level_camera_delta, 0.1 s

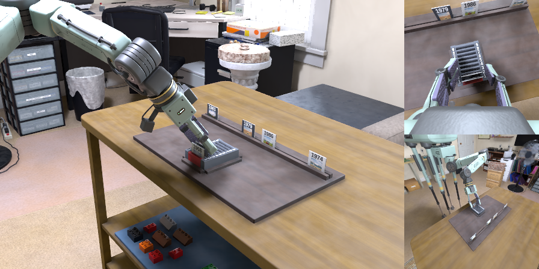R 5 422 883, 53 82 24, 41 0 -91, 58. Camera 491, 0 42 91, 100 0 0

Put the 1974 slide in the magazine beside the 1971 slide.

R500496500500500500500
